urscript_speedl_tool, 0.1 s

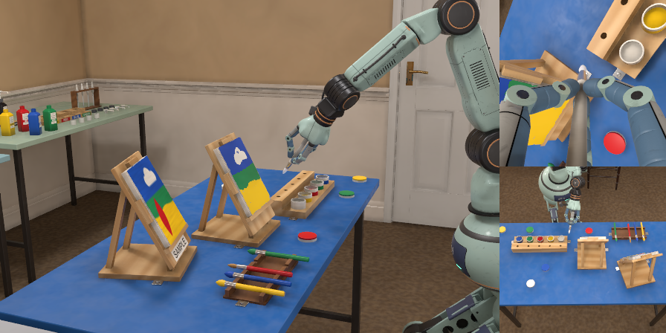R 126 408 1668, -47 79 39, 76 58 -28, 6, tips 0 -12 145, 9 4 145, -10 4 145. Base. Camera 608, 0 25 97, 100 1 0

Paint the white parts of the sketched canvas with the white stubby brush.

speedl(in_tool([-0.129, -0.123, -0.117, 0.64, -0.31, 0.08]), a=5)
rq_move(255)
set_thumb([0.000, 0.000, 0.000])
set_index([0.000, 0.000, 0.000])
set_middle([0.000, 0.000, 0.000])
set_base([0.000, 0.000, 0.00])
